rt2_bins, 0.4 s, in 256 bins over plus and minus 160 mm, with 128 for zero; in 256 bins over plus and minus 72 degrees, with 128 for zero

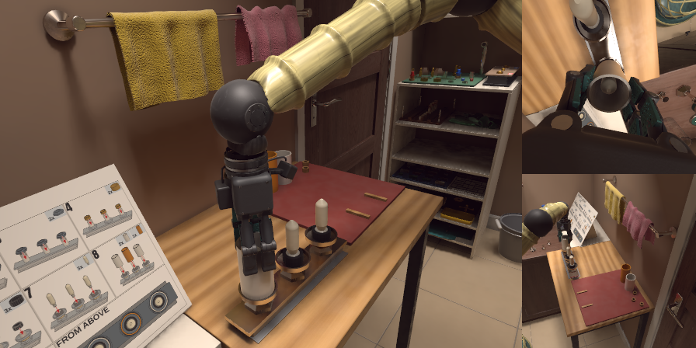R 715 184 973, 0 0 -100, -73 69 0, 56. Camera 444 556 1315, 50 -76 -41, -85 -53 -6

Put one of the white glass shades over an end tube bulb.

0 128 128 124 128 128 128 152
